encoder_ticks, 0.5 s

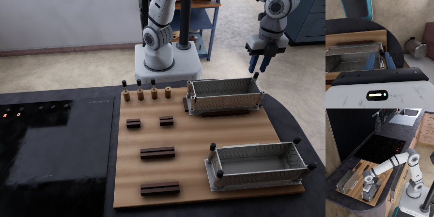R joints -42 13 99 0 68 42, 422 326 142, 1 0 -100, 0 100 0, 29. Torso joints 555. Base. Camera 990 -39 626, -65 3 -76, 8 100 -2
1569,2196,3169,2046,2821,2526,29,555,0,0,2048

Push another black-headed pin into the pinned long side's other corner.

1683,2089,3293,2047,2804,2412,29,555,0,0,2048
